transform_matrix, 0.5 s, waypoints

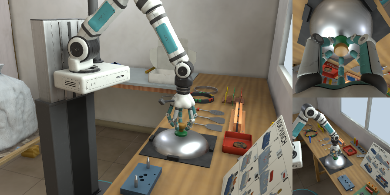R 518 140 97, 0 0 -100, 1 100 0, 56, tips 0 -36 146, 34 -11 146, 21 29 147, -21 29 147, -34 -11 146. Base. Camera 1032 -853 578, -55 78 -31, 81 58 1
matrix: -1.000 0.012 0.002 0.518 0.012 1.000 0.000 0.140 -0.002 0.000 -1.000 0.097; gripper: 0.056; thumb: 0.000 -0.036 0.146; index: 0.034 -0.011 0.146; middle: 0.021 0.029 0.147; ring: -0.021 0.029 0.147; little: -0.034 -0.011 0.146
base: 0.000 0.000 0.000

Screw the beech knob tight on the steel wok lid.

matrix: -0.529 -0.848 -0.002 0.517 -0.848 0.529 -0.001 0.140 0.002 0.001 -1.000 0.097; gripper: 0.057; index: 0.035 -0.012 0.147; middle: 0.022 0.030 0.146; ring: -0.022 0.030 0.147
